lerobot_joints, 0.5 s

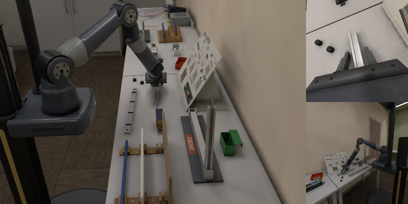R joints -40 73 73 91 31 51, 455 480 19, 4 70 -71, 100 -6 0, 42. Torso joints 586. Base. Camera 425 -1127 801, 0 87 -49, 100 -2 -4
{"j1.pos": -39.9, "j2.pos": 73.4, "j3.pos": 73.0, "j4.pos": 91.4, "j5.pos": 30.9, "j6.pos": 51.2, "grip.pos": 39, "t1.pos": 586.3, "forward.pos": 0.0, "left.pos": 0.0, "turn_left.pos": 0.0}

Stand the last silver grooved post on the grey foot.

{"j1.pos": -39.9, "j2.pos": 73.4, "j3.pos": 73.1, "j4.pos": 91.3, "j5.pos": 30.9, "j6.pos": 51.4, "grip.pos": 0, "t1.pos": 586.3, "forward.pos": -0.1, "left.pos": -0.2, "turn_left.pos": 0.0}
